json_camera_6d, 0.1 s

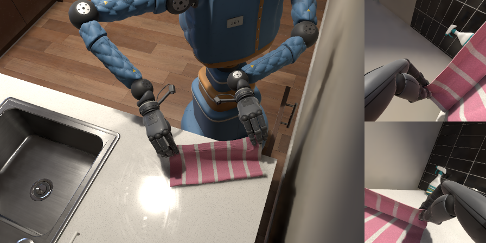R -26 89 949, 45 82 34, 1 38 -93, 0, tips 16 37 125, 24 50 125, 6 49 124, -13 48 121. L 226 57 945, 32 95 3, 10 -7 99, 0, tips 16 -39 125, 24 -51 125, 6 -50 126, -13 -47 121. Camera 1817, -8 -56 -82
{"right": {"position": [-0.026, 0.089, 0.949], "rotation": [0.893, -0.420, -0.164, 0.008, 0.378, -0.926], "gripper": 0.000, "thumb": [0.016, 0.037, 0.125], "index": [0.024, 0.050, 0.125], "middle": [0.006, 0.049, 0.124], "ring": [-0.013, 0.048, 0.121]}, "left": {"position": [0.226, 0.057, 0.945], "rotation": [-0.941, 0.318, 0.114, 0.098, -0.066, 0.993], "gripper": 0.000, "thumb": [0.016, -0.039, 0.125], "index": [0.024, -0.051, 0.125], "middle": [0.006, -0.050, 0.126], "ring": [-0.013, -0.047, 0.121]}}

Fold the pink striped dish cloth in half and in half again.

{"right": {"position": [-0.024, 0.085, 0.974], "rotation": [0.890, -0.438, -0.129, 0.005, 0.292, -0.957], "gripper": 0.000, "thumb": [0.018, 0.054, 0.120], "index": [0.023, 0.042, 0.122], "middle": [0.006, 0.046, 0.123], "ring": [-0.013, 0.048, 0.121]}, "left": {"position": [0.227, 0.054, 0.969], "rotation": [-0.924, 0.373, 0.086, 0.054, -0.097, 0.994], "gripper": 0.000, "thumb": [0.018, -0.055, 0.119], "index": [0.023, -0.042, 0.122], "middle": [0.006, -0.044, 0.122], "ring": [-0.013, -0.048, 0.121]}}
